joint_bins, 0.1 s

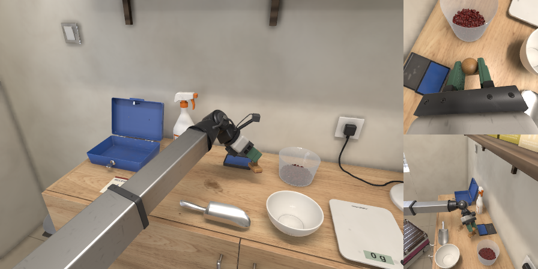R joints 60 98 224 252 -40 -70 46, 393 -994 111, -31 -68 -67, -95 26 18, 29. Camera -162 -505 551, 79 -41 -45, -46 -89 -1

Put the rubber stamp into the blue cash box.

127 130 128 128 131 125 112 0
